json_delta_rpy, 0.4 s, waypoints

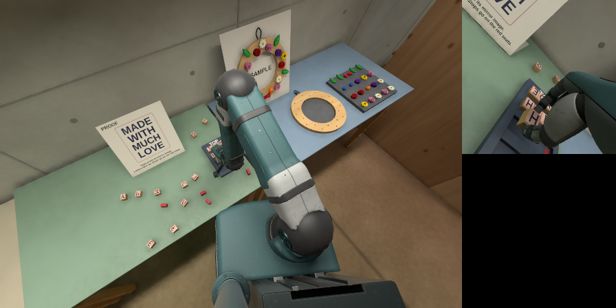R 469 193 71, 13 0 -99, 88 46 12, 13, tips 15 27 124, 15 65 125, 7 45 62. Base. Camera 5 168 945, 48 -4 -87, -8 -100 0

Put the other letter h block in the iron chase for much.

{"arm": {"position": {"x": 1.1, "y": -2.1, "z": -6.5}, "rotation": {"roll": -0.1, "pitch": 0.0, "yaw": -0.5}, "grip": 0.00, "thumb": {"thumb_x": 1.0, "thumb_y": 13.8, "thumb_z": -3.9}, "index": {"index_x": 1.4, "index_y": -12.5, "index_z": -3.1}, "middle": {"middle_x": 0.0, "middle_y": 0.0, "middle_z": -0.1}}}
